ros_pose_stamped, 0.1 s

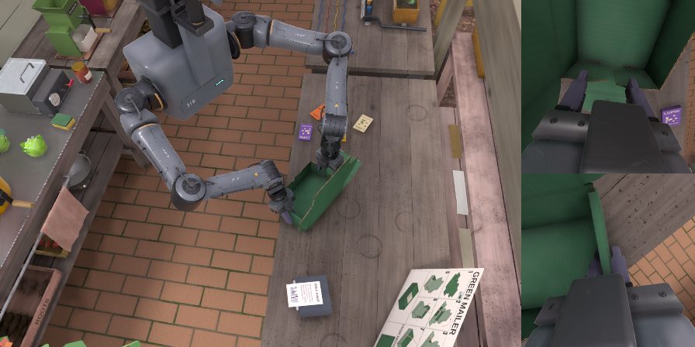R 521 -31 31, 46 0 -89, 9 -99 5, 15. L 506 202 88, 1 0 -100, -100 -5 -1, 64. Base. Camera 995 -475 1408, -43 31 -85, 69 72 -9
right_pose: {position: {x: 0.5212, y: -0.0307, z: 0.0312}, orientation: {x: 0.971, y: 0.051, z: 0.234, w: 0.015}}
right_gripper: {position: 0.0153}
left_pose: {position: {x: 0.5062, y: 0.2020, z: 0.0878}, orientation: {x: -0.724, y: 0.689, z: -0.002, w: 0.004}}
left_gripper: {position: 0.0636}
base: {forward: 0.0000, left: 0.0000, turn_left: 0.000}

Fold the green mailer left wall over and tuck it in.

right_pose: {position: {x: 0.5196, y: -0.0289, z: 0.0268}, orientation: {x: 0.971, y: 0.046, z: 0.234, w: -0.004}}
right_gripper: {position: 0.0106}
left_pose: {position: {x: 0.5034, y: 0.2026, z: 0.0822}, orientation: {x: -0.724, y: 0.690, z: 0.001, w: 0.002}}
left_gripper: {position: 0.0640}
base: {forward: 0.0000, left: 0.0001, turn_left: 0.000}
